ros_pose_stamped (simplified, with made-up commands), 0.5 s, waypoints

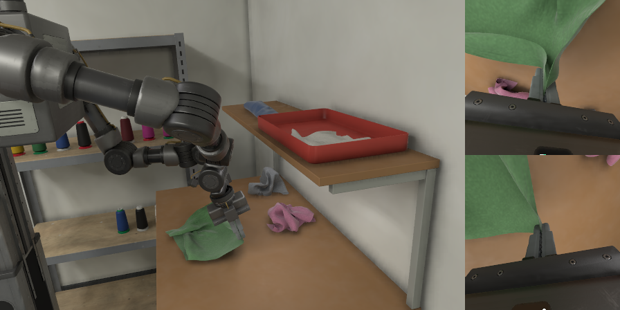R 545 -111 76, 31 2 -95, 95 -2 31, 2. L 551 97 74, 26 -8 -96, -6 99 -10, 2. Base. Camera 358 -959 592, 20 93 -30, 97 -23 -7
right_pose: {position: {x: 0.5452, y: -0.1105, z: 0.0760}, orientation: {x: 0.705, y: 0.691, z: 0.119, w: 0.102}}
right_gripper: {position: 0.0018}
left_pose: {position: {x: 0.5512, y: 0.0970, z: 0.0738}, orientation: {x: -0.039, y: 0.990, z: -0.048, w: 0.130}}
left_gripper: {position: 0.0019}
base: {forward: 0.0000, left: 0.0000, turn_left: 0.000}

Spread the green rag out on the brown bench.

right_pose: {position: {x: 0.5662, y: -0.1107, z: 0.0349}, orientation: {x: 0.702, y: 0.690, z: 0.124, w: 0.124}}
right_gripper: {position: 0.0000}
left_pose: {position: {x: 0.5719, y: 0.0953, z: 0.0288}, orientation: {x: -0.007, y: 0.996, z: -0.006, w: 0.090}}
left_gripper: {position: 0.0000}
base: {forward: -0.0003, left: 0.0000, turn_left: 0.000}
